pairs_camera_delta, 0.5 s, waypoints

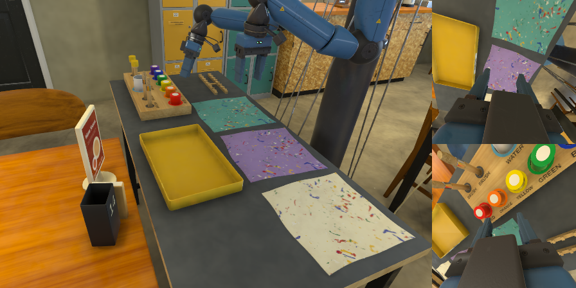R -121 -278 1127, -34 89 30, 8 -29 95, 56. L 97 -204 863, -9 83 56, 87 -21 45, 60. Base. Camera 509, 5 -84 -54

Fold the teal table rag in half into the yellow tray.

R: position x=+43 y=+23 z=+6 rotation rx=+12.8 ry=-27.6 rz=-16.1 | L: position x=+0 y=+0 z=+0 | base forward=+0 left=+0 turn_left=+0.0
